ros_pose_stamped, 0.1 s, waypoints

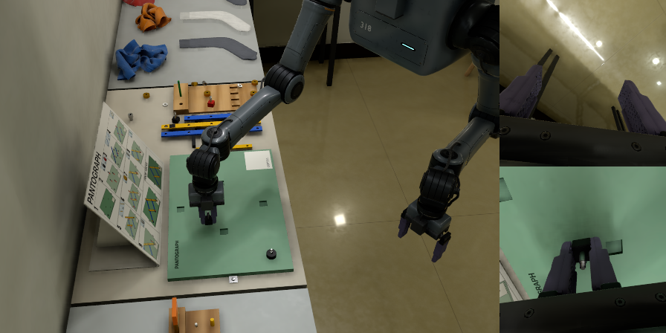R 558 -171 54, -1 -1 -100, -81 58 0, 21. L 242 309 128, 0 0 -100, 0 100 0, 94. Base. Camera 1154 715 1220, -48 -56 -67, -76 65 0
right_pose: {position: {x: 0.5577, y: -0.1712, z: 0.0543}, orientation: {x: 0.458, y: -0.889, z: 0.001, w: 0.005}}
right_gripper: {position: 0.0208}
left_pose: {position: {x: 0.2417, y: 0.3087, z: 0.1281}, orientation: {x: 0.000, y: -1.000, z: 0.000, w: 0.001}}
left_gripper: {position: 0.0940}
base: {forward: 0.0000, left: 0.0000, turn_left: 0.000}

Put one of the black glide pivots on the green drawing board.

right_pose: {position: {x: 0.5581, y: -0.1717, z: 0.0547}, orientation: {x: 0.457, y: -0.890, z: 0.001, w: 0.004}}
right_gripper: {position: 0.0000}
left_pose: {position: {x: 0.2425, y: 0.3082, z: 0.1284}, orientation: {x: 0.000, y: -1.000, z: 0.000, w: 0.000}}
base: {forward: -0.0201, left: 0.0312, turn_left: 0.000}
